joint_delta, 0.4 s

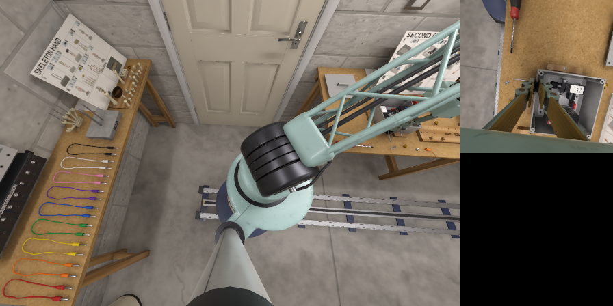R joints 113 52 97 4 35 22, -271 -733 893, 7 5 -100, 66 -75 0, 12. Torso joints 224. Base. Head -45 69. Camera 20 170 1627, 26 -26 -93, -71 -71 0

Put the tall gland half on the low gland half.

R500507499501494499488 B500500500
